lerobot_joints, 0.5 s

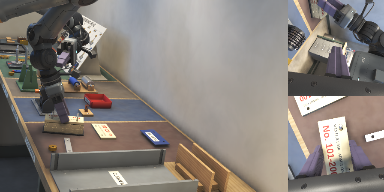R joints 115 10 -128 131 -65 -20 40, 392 -113 58, 40 -11 -91, -26 -97 0, 55. L joints 94 48 -106 97 -42 66 -52, 413 96 187, -54 -77 -34, -20 -28 94, 0. Torso joints 477. Base. Camera -3 -1485 577, 43 86 -28, 90 -40 15
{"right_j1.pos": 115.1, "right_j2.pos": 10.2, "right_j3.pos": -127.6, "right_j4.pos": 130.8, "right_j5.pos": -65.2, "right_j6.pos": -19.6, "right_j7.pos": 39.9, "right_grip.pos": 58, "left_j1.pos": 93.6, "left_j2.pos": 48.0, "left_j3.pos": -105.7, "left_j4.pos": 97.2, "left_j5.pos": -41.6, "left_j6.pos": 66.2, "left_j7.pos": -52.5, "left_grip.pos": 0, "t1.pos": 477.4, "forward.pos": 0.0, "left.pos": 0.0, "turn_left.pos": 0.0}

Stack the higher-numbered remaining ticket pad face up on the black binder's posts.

{"right_j1.pos": 114.7, "right_j2.pos": 10.3, "right_j3.pos": -127.8, "right_j4.pos": 130.5, "right_j5.pos": -64.9, "right_j6.pos": -19.9, "right_j7.pos": 39.5, "right_grip.pos": 70, "left_j1.pos": 93.6, "left_j2.pos": 48.0, "left_j3.pos": -105.7, "left_j4.pos": 97.3, "left_j5.pos": -41.6, "left_j6.pos": 66.2, "left_j7.pos": -52.4, "left_grip.pos": 0, "t1.pos": 477.3, "forward.pos": 0.1, "left.pos": 0.0, "turn_left.pos": 0.0}
